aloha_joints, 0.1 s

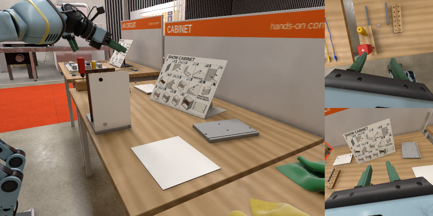R joints 98 77 -66 117 52 -50 46, 592 -388 1083, 86 7 -50, 8 -100 0, 40. L joints 117 57 -78 115 84 -93 36, 502 270 1049, 29 -1 -96, -35 -93 -9, 66. Torso joints 426. Base. Camera 328 -1225 1139, 45 83 -33, 88 -48 1
[2.051, 0.993, -1.353, 2.011, 1.464, -1.626, 0.635, 0.60, 1.713, 1.349, -1.157, 2.039, 0.899, -0.881, 0.799, 0.36, 0.426, 0.000, 0.000, 0.000]

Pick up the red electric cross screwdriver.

[1.990, 1.085, -1.352, 2.029, 1.386, -1.567, 0.826, 0.60, 1.714, 1.349, -1.157, 2.039, 0.899, -0.882, 0.800, 0.36, 0.426, 0.000, 0.000, 0.000]
